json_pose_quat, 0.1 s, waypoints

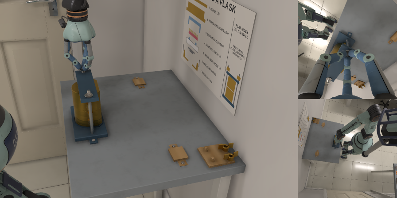R 291 130 173, 0 0 -100, 100 1 0, 8, tips 0 -11 146, 11 6 147, -12 7 147. Base. Camera 245 -788 605, 24 82 -53, 96 -27 3
{"arm": {"position": [0.291, 0.130, 0.173], "rotation": [0.001, 0.702, 0.712, 0.001], "gripper": 0.008, "thumb": [0.000, -0.011, 0.146], "index": [0.011, 0.006, 0.147], "middle": [-0.012, 0.007, 0.147]}, "base": [0.000, 0.000, 0.000]}

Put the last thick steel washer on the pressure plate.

{"arm": {"position": [0.291, 0.130, 0.168], "rotation": [0.001, 0.702, 0.712, 0.000], "gripper": 0.000, "thumb": [0.000, -0.002, 0.142], "index": [0.000, 0.000, 0.140], "middle": [-0.001, 0.001, 0.140]}}
